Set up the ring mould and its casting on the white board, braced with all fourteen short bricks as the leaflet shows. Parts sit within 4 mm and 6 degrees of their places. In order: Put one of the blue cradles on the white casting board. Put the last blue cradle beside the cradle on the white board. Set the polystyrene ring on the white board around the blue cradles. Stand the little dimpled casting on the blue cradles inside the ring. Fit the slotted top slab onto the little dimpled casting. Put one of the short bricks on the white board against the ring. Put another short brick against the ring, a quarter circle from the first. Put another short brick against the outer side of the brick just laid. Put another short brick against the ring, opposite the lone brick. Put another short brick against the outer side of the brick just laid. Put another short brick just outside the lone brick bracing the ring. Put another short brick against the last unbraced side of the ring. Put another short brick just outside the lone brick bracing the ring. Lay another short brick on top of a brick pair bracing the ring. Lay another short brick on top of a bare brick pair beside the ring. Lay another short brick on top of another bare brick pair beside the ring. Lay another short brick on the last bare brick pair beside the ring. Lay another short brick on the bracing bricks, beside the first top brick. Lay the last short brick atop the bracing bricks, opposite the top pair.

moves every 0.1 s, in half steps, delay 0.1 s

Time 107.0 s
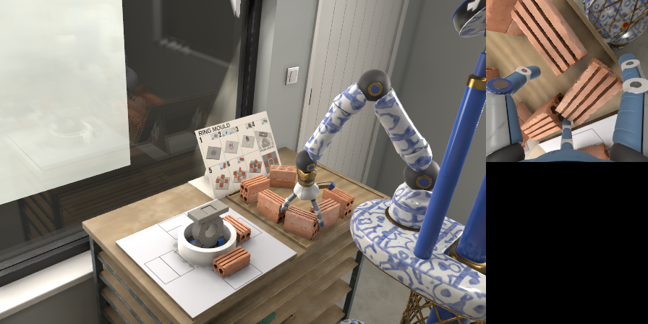C528 R575723589518594530452535419139t500446647i577544644m423544643e605595566

hold
Ri495497502m506497503
Ri493496502m509495503
Ri481489507m519490507
Ri481489506m519489506
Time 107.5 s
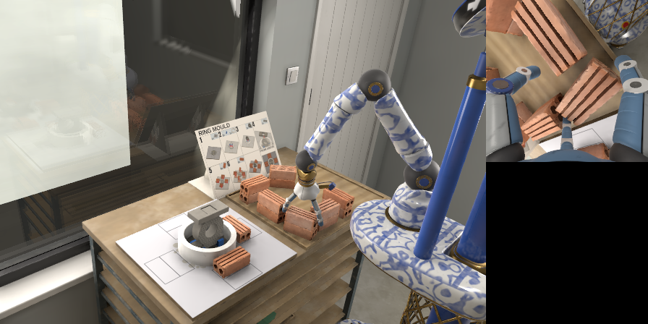C528 R575723589518594530452535419129t500446647i572541646m429541646e605594566

Ri481489505m519489505
Ri480490504m520490504
Ri480493504m520493504
Ri480496503m519496503
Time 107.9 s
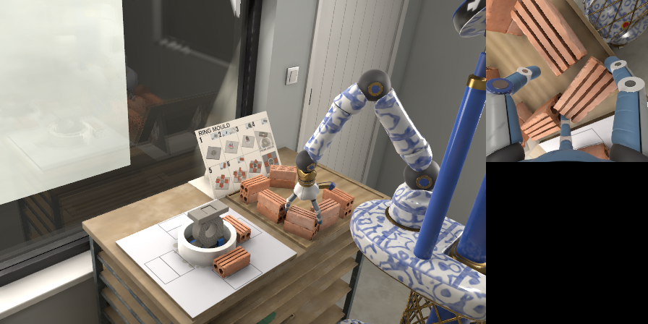C528 R575723589518594530452535419116t500446647i565532649m435532649e605594566

Rm519497503
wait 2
R500484500
R498470500
R496460501
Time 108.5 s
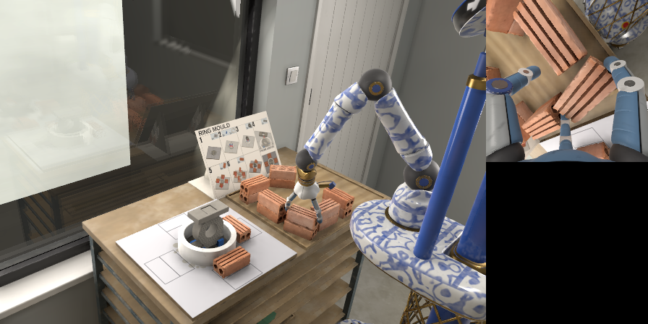C528 R575721589518594530452535420116t500446647i564532649m435532649e606594566

R494460501
R496472501
hold
hold
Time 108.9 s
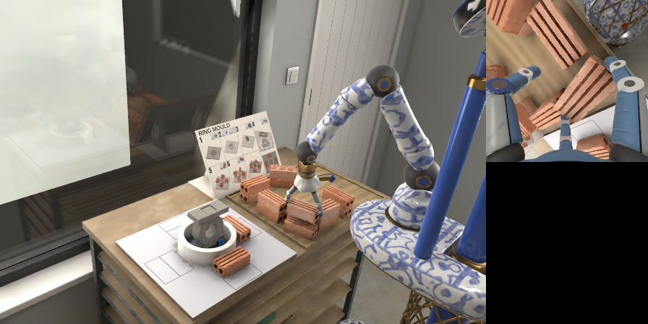C528 R574715589518594530452535419116t500446647i564532649m435532649e611591565

hold
hold
R482472500498504500500
R457448498498508500500
R424446499500514500500
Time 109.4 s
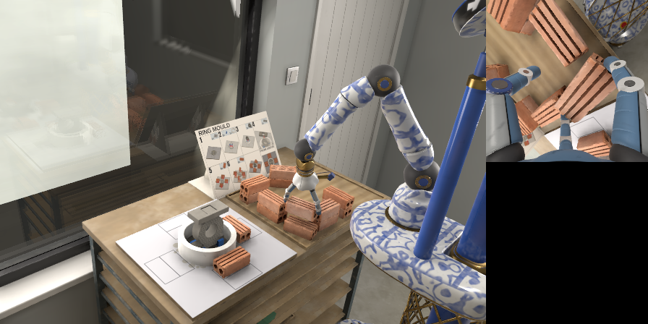C528 R572712589519594529450534420116t500446647i564532649m435532649e611590566

R396464499500518500500
R377486498500518500500
R375506497500518502500
R381528497500518502500
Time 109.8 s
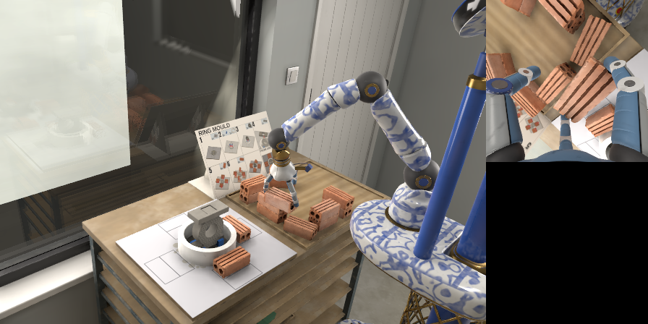C528 R550706588523594526441535427116t500446647i564532649m435532649e603596567

R389550498500518502500
R412574497500514502500
R440588498501508504500
R471576500501504504500
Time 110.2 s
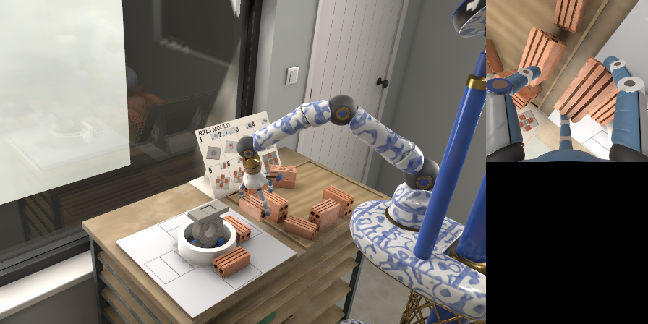C528 R529718587527594523433535434116t500446647i564532649m435532649e585617568

R490554500
R498528500
hold
hold
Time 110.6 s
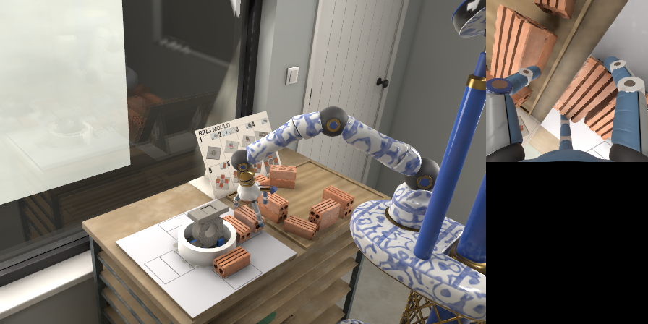C528 R527728587526594523432535435116t500446647i564532649m435532649e580627568

hold
R500498500
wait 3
R495504495499498504500
R490510490497498505500
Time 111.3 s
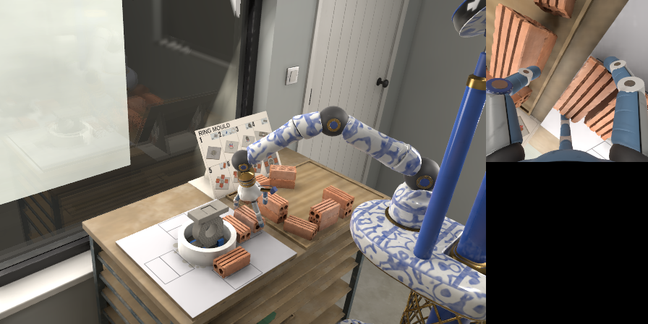C528 R527728587525594523432535435116t500446647i564532649m435532649e580627568

R490510490
R490508492
R495506495
R497504496
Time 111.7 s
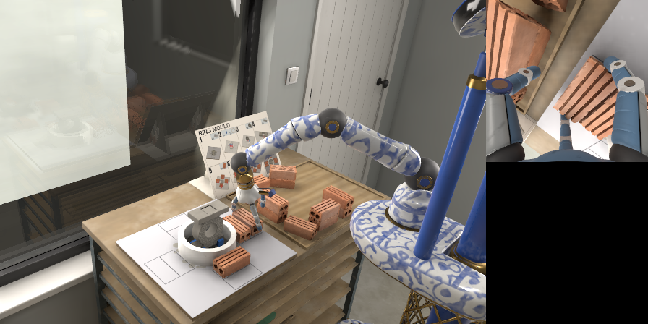C528 R524731585524595522432533434116t500446647i564532649m435532649e579629568

R498502498
hold
hold
R502498500
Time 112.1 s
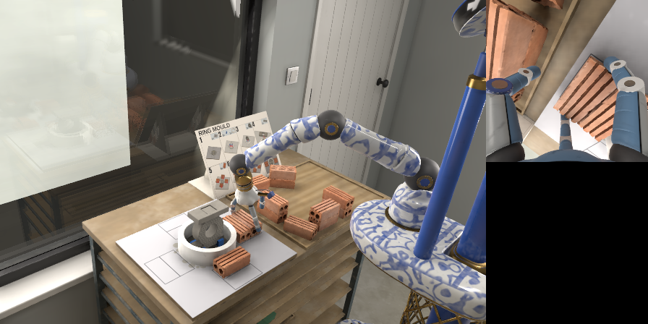C528 R524732585524595522432533434116t500446647i564532649m435532649e578630568

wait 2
Ri502501501m496502500
Ri510506497m489506496
Ri514508494m486509494
Ri517510491m485509492
R500502500i512509493m490508494
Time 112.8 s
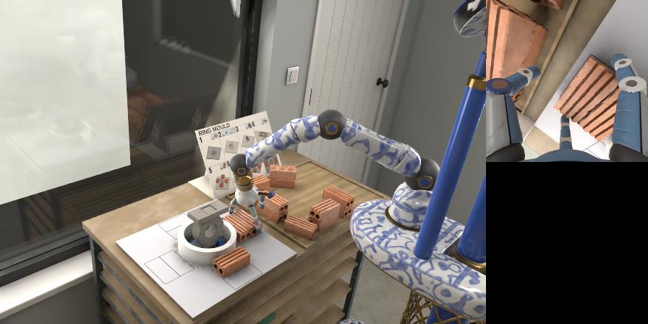C528 R524731585523595522432532434133t500446647i575538646m424539645e578629568

Ri505507496m496506497
Ri500504499m500504499
Ri498502500
hold
Rm501500500
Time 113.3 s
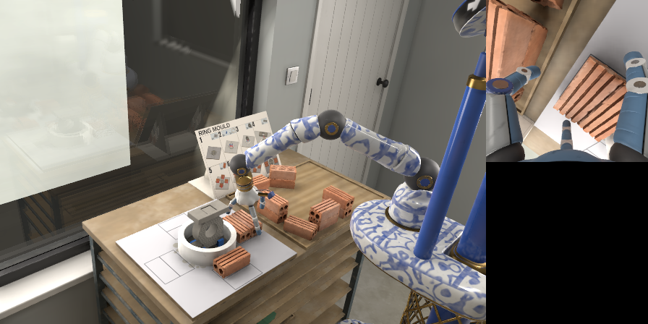C528 R524732585523595522432532434142t500446647i581546641m419546641e578630568

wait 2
R500478502
R503454505
R515428522502498500500
R529418541502496498500
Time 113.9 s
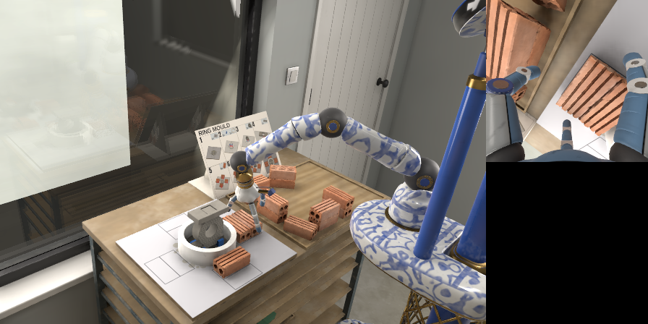C528 R524727585523595522432532434142t500446647i581547641m419546641e580627568

R544428569502490498500
R559448590502486498500
R568472603503484495500
R571488608503484495500
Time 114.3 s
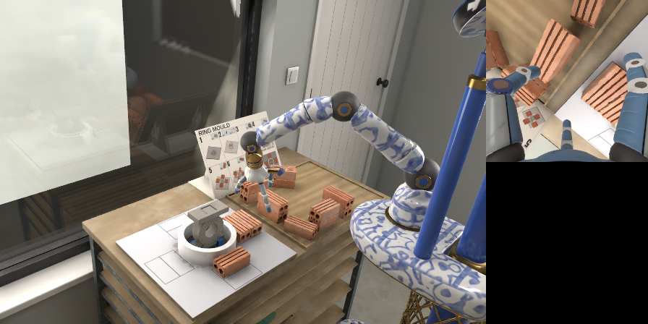C528 R533713599522594525437533430142t500446647i581547641m419546641e589613573

R571496610503482495500
R571498610504482497500
R571498608505482497500
R573498608505484497500
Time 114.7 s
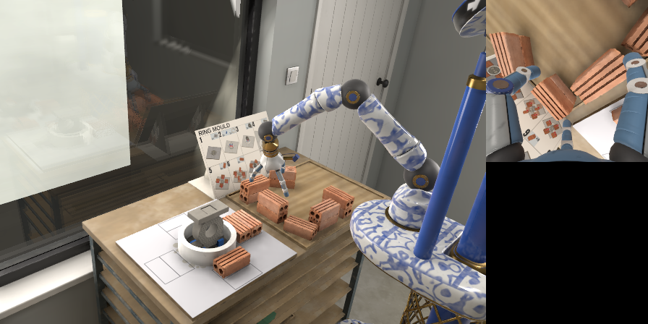C528 R545712619521593529446536424142t500446647i581547641m419546641e597607582

R573498608505484497500
R571498608504482497500
R571498608504482499500
R571498608506484499500
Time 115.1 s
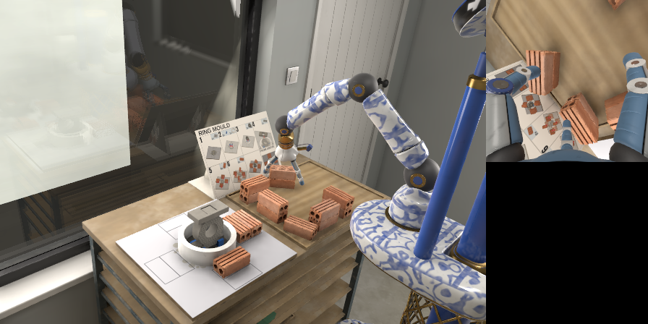C528 R562711645519592535458540419142t500446647i581547641m419546641e605604590

R573498608506484499500
R571500608506482499500
R571500608506482499500
R571498608504482499500
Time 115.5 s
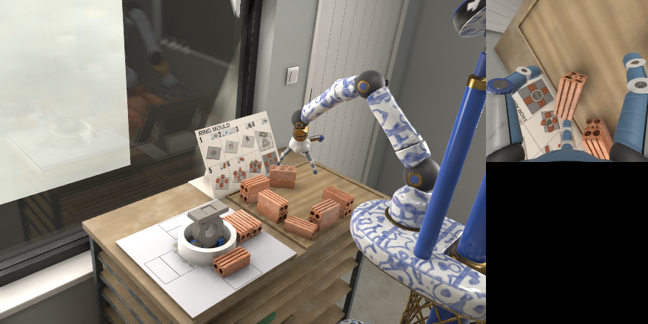C528 R577711669515590540469543415142t500446647i581547641m419546641e614604600

R571498608504482499500
R573498610506484499500
R571498608506484501500
R571500608506482501500
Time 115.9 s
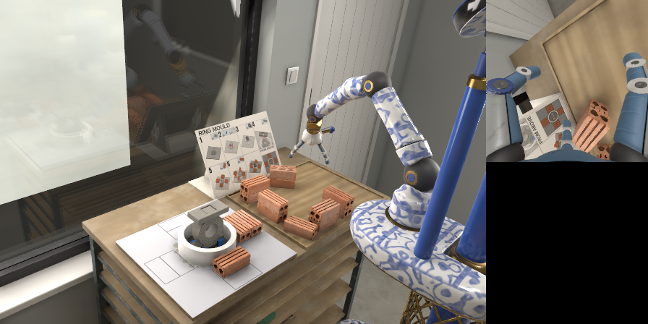C528 R592711692511589544480545413142t500446647i581547641m419546641e623607611

R573500610506482501500
R571498610506482501500
R568498605506486501500
R562498598506488501500
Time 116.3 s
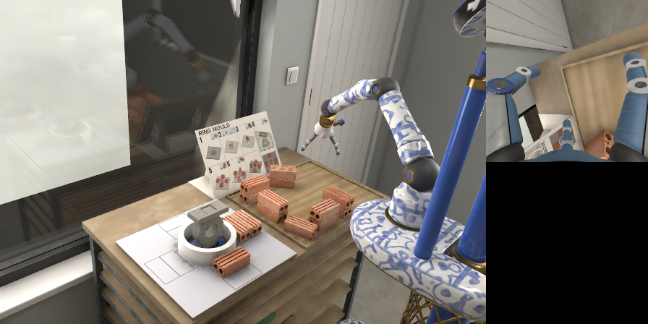C528 R607711715505588548492548413142t500446647i581547641m419546641e636616622

R550500576
R535500552
R516498527
hold
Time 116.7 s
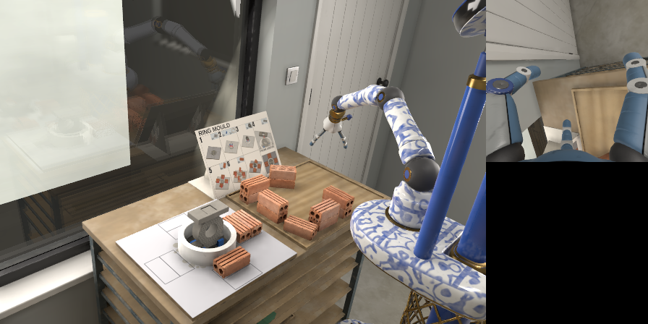C528 R618711731502587549497550413142t500446647i581547641m419546641e645626630

hold
hold
hold
hold
R498500500
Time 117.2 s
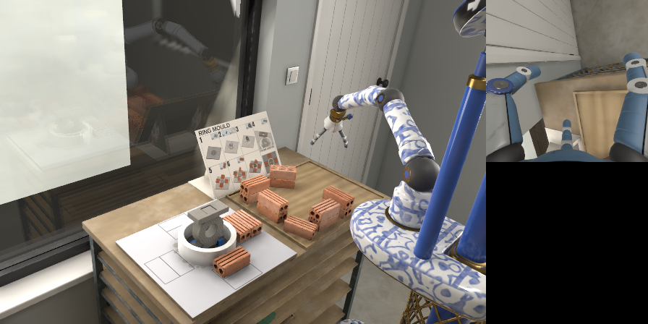C528 R618711733502586550496550414142t500446647i581547641m419546641e645627631

R496500501500498500500
hold
hold
hold
B500502500
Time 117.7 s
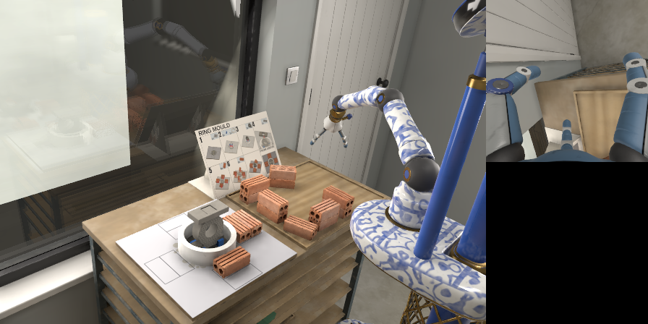C528 R618711733502586550497550414142t500446647i581547641m419546641e645627631

B500507500
R500500498 B500516500
B500525500
B500534500
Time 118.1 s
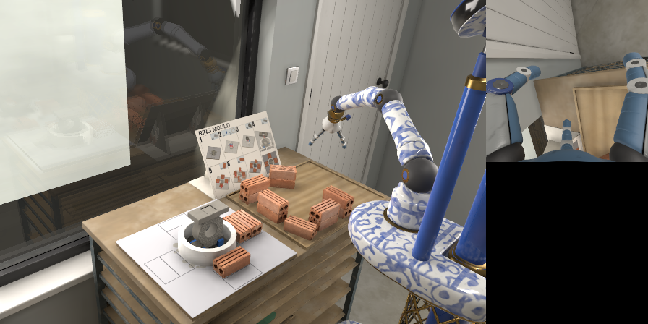C528 R615711730501587550497550413142t500446647i581547641m419546641e643627628

B500541500
B500547500
B500552500
B499557500
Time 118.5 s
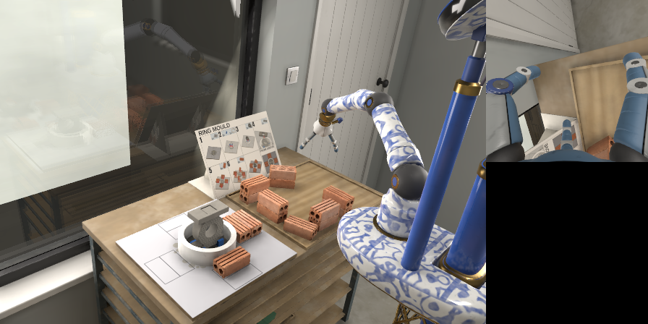C528 R604711719501587550497550414142t500446647i581547641m419546641e631627617

B499560500
B500561500
B500560500
B500559500
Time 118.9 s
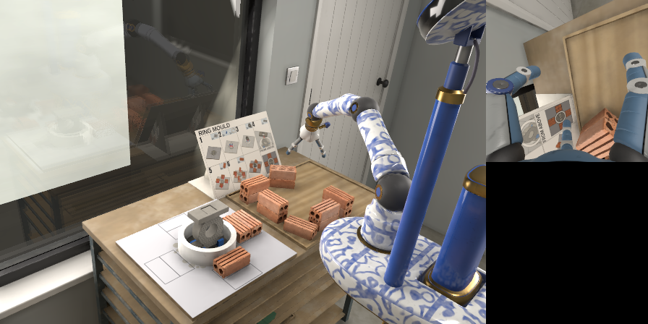C528 R584711699501586550497550414142t500446647i581547641m419546641e613627600

B500556500
B500552500
B500546500
B500540500
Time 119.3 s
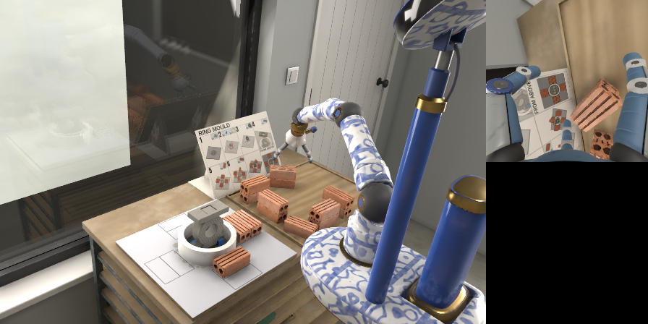C528 R567711684502586550497550414142t500446647i581547641m419546641e596627583

B500533500
B500524500
B500515500
hold
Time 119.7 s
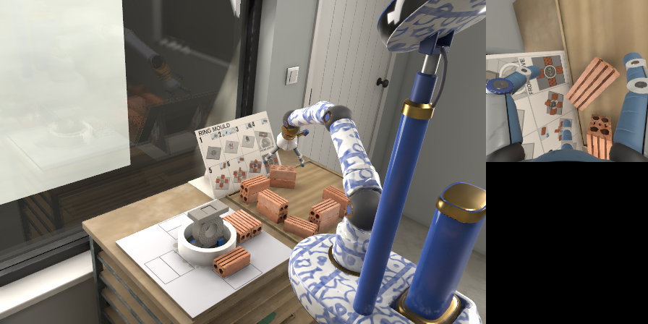C528 R558711675502586550497550414142t500446647i581547641m419546641e586627573

hold
hold
hold
hold
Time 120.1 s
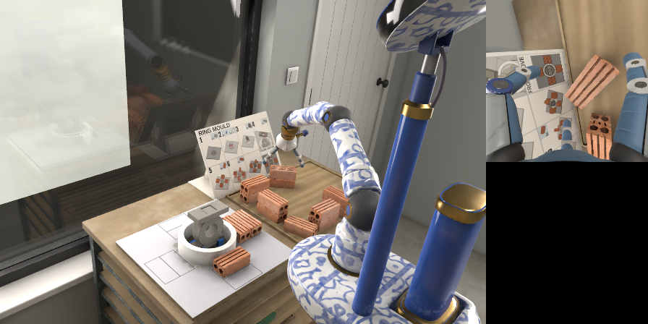C528 R558711674502586550497550414142t500446647i581547641m419546641e585627572

R505512505
R509526513
R509538513498500498500
R506542509
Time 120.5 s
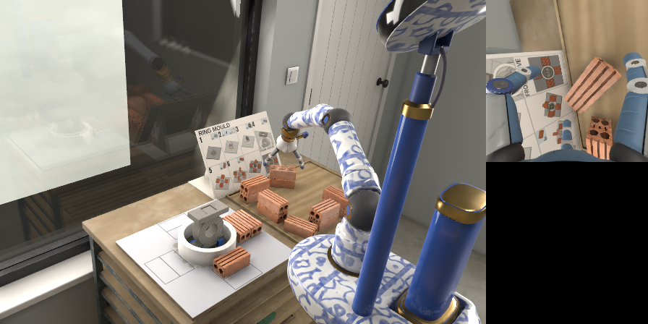C528 R559714676501587550497550413142t500446647i581547641m419546641e585630573

R501534504
R500524502
R500512500
hold
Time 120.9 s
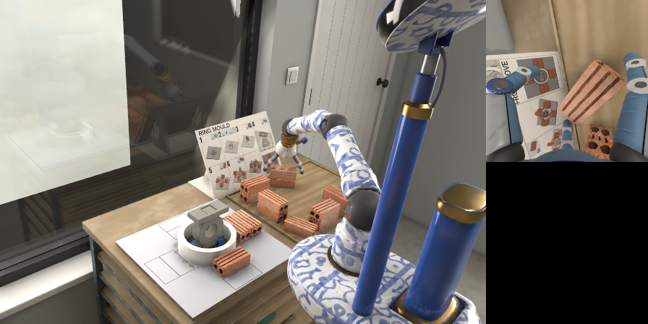C528 R559721677502587549497549413142t500446647i581547641m419546641e585635575

R500500498
hold
hold
Ri494497504m506497504
Ri490494505m510494505
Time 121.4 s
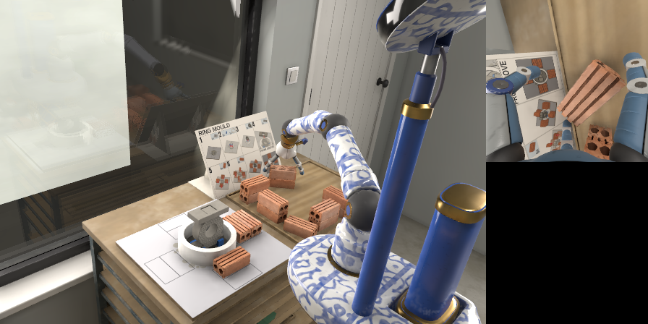C528 R559722677502587549497549413142t500446647i581547641m419546641e585636575

Ri482489508m518490508
Ri481489507m519489507
Ri481489506m519489506
Ri481490504m519489504
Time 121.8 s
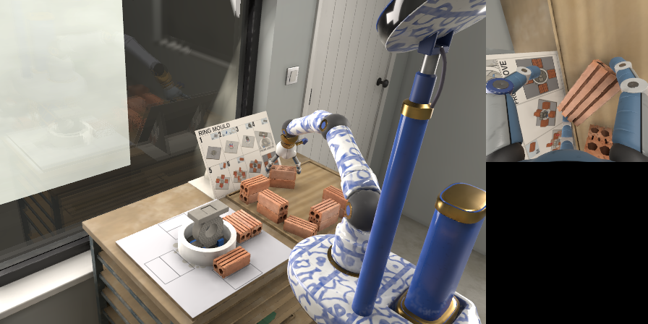C528 R559722677502587549497549413121t500446647i566537648m434538648e584636575

Ri480491504m521491504
Ri480494503m520495503
Ri480496503m519497503
hold
Ri481497503
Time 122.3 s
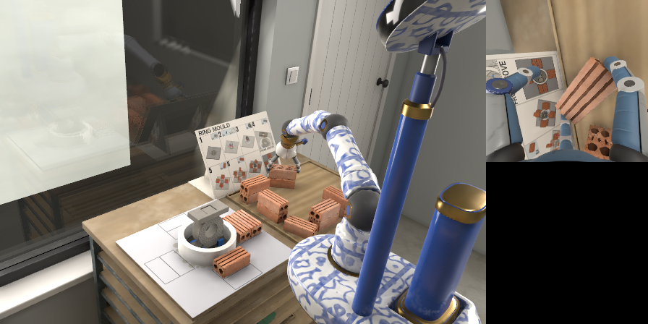C528 R559722677502587549497549413116t500446647i565532649m435533649e584636576

hold
hold
hold
R500496498
R502494498
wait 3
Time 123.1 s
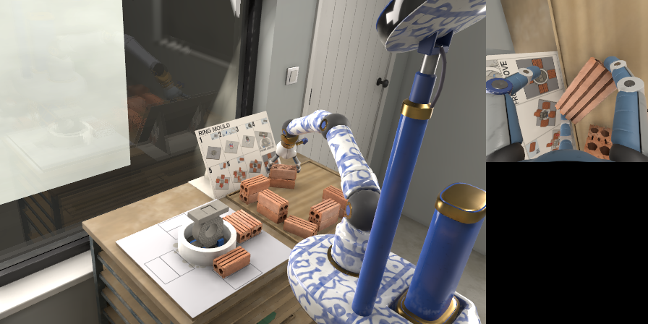C528 R559721677502587550497550413116t500446647i565532649m435533649e585635575

R500484498
R500468500
R500460500
R500464498
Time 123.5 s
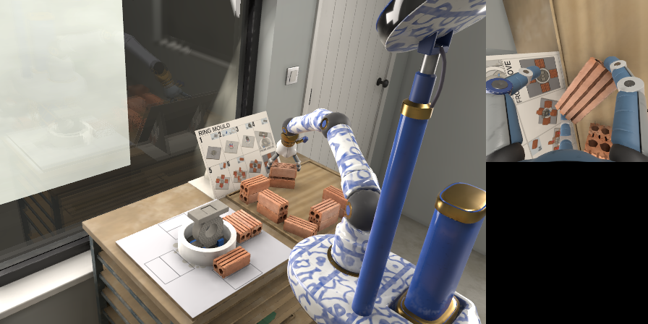C528 R559719677502587550497550413116t500446647i565532649m435533649e585634575

R500474498
hold
hold
hold
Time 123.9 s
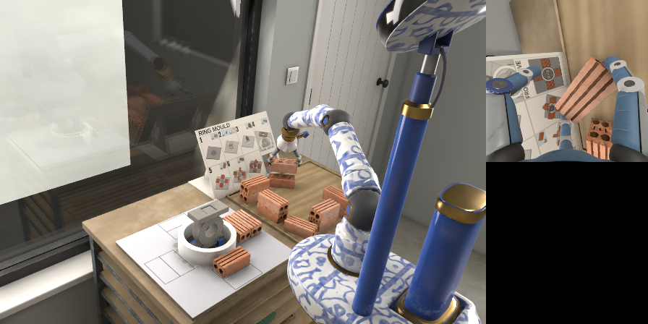C528 R559714677502587550497550413116t500446647i565532649m435533649e585631574

hold
hold
hold
R502498498
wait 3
R489472488
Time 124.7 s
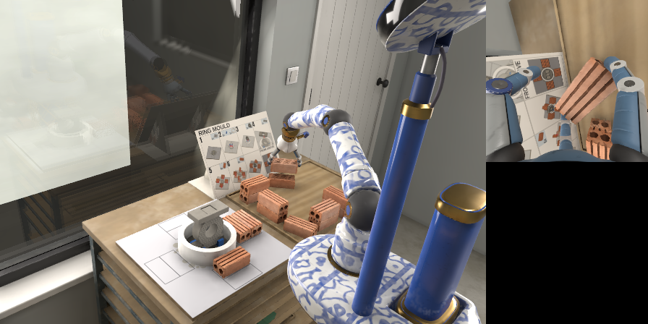C528 R559714676502587549497549413116t500446647i565532649m435533649e585631574

R474448475500496500500
R447450449500490500500
R425472429498486500500
R410488418498482500500
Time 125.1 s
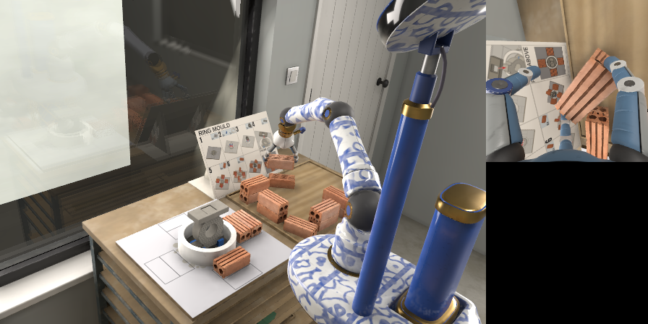C528 R554707671500587550500550413116t500446647i565532649m435533649e584623570

R409492414498480500500
R411492414498480500500
R411492414498480500500
R411494414498480500500
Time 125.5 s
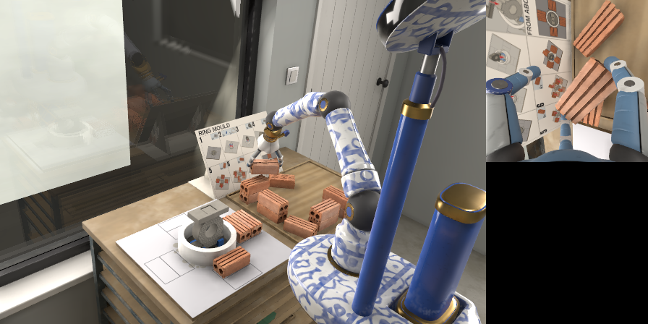C528 R533705652493587550513550415116t500446647i565532649m435533649e577612562

R411494414498480500500
R412494416498480500500
R412492416498480500500
R411492414498480500500
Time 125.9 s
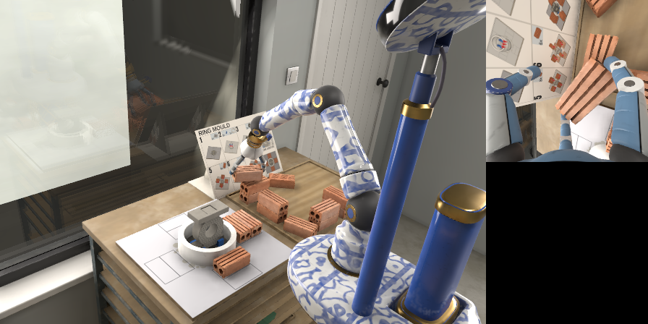C528 R514704634485586548525550417116t500446647i565532649m435533649e570606554

R411494414498478500500
R412494416498480500500
R412494416498480500500
R411492414500480500500
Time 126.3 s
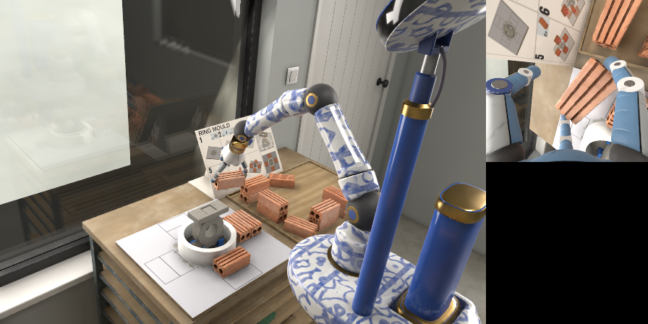C528 R495703616478587545537550422116t500446647i565532649m435533649e563603547

R411492414500480500500
R414492415498480500500
R414494415498480500500
R414494415498480500500
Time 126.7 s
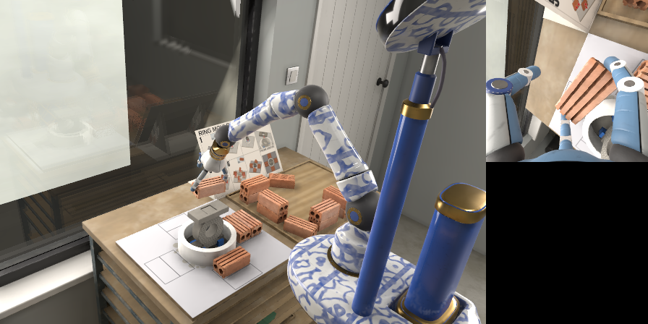C528 R476702598472587541548550428116t500446647i565532649m435533649e555603542

R416500415500480500500
R426526427500480502500
R444560444498484502500
R469586469498490500500
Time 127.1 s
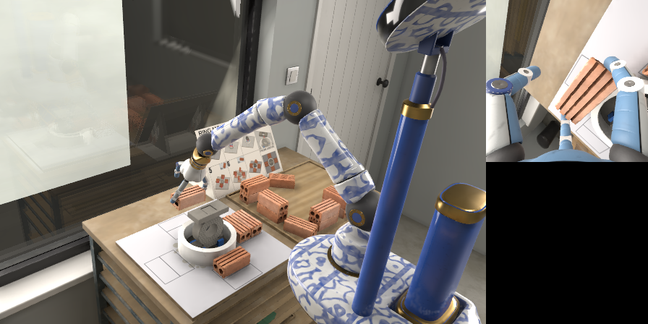C528 R461704582467587538557550435116t500446647i565532649m435533649e547606537

R491596487
R502580498
R504554501
R504526501
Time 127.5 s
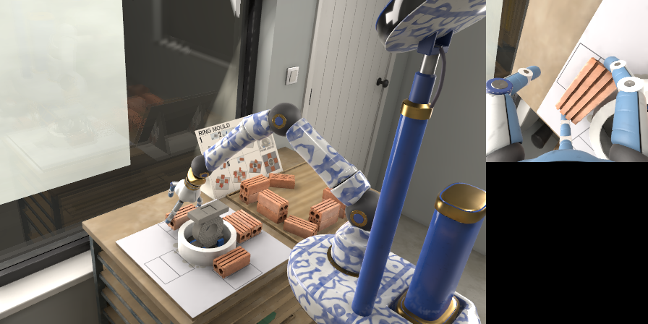C528 R456724578465587536560550437116t500446647i565532649m435533649e538616537

hold
R502498500
hold
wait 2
R505508497
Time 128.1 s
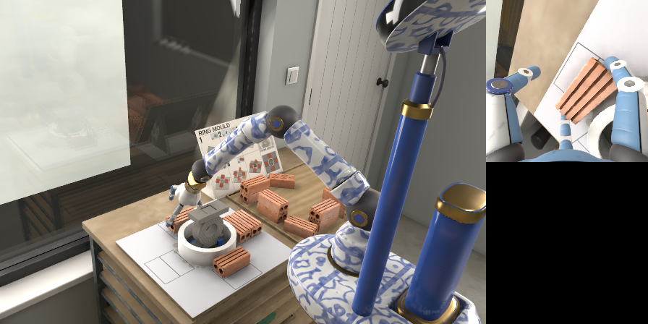C528 R457726578465587536560550437116t500446647i565532649m435533649e536617537

R509518494500500498500
R509518494
R507512495
R505506497
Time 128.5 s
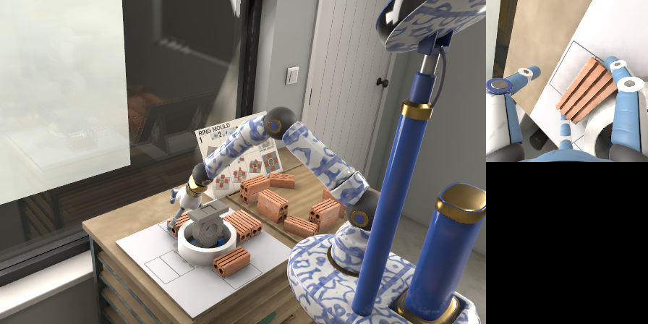C528 R458730578466587536560550437116t500446647i565532649m435533649e535618536

hold
R500498498
hold
hold
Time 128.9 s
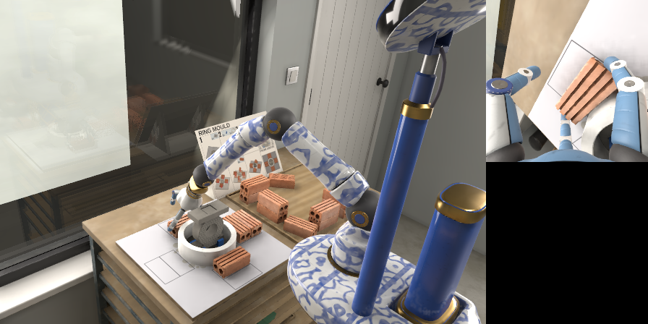C528 R458730578466587536560550437116t500446647i565532649m435533649e534619535

hold
Ri507504498m492505498
Ri512507496m487507495
Ri515509494m484509493
R502502500i513509493m486509492
Ri509508494m492507495
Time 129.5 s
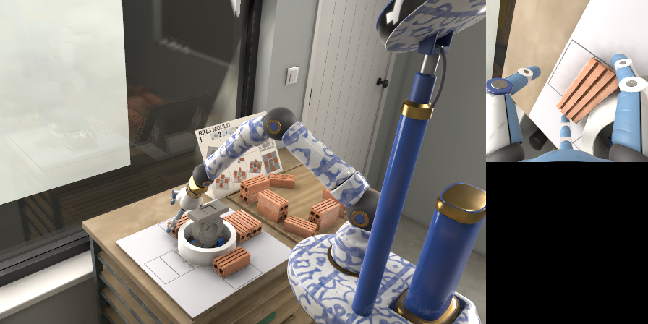C528 R458730577466587536560550437133t500446647i575538646m424539645e534619535

Ri504506497m498504498
Ri501503499m501502500
Ri499501500
Rm501501500
hold
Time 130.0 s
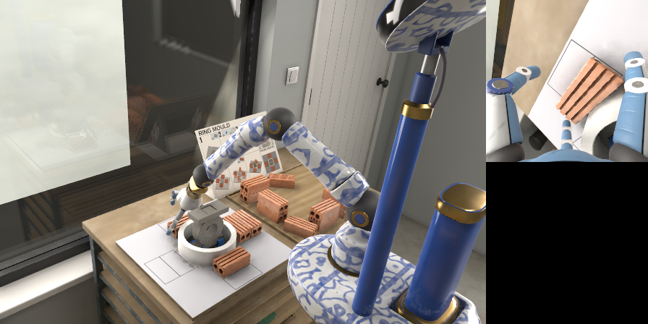C528 R458730577466587536560549437142t500446647i581546641m419546641e534619535

hold
R500480502
R503456504
R518432517500502500500
R531418533500506500500
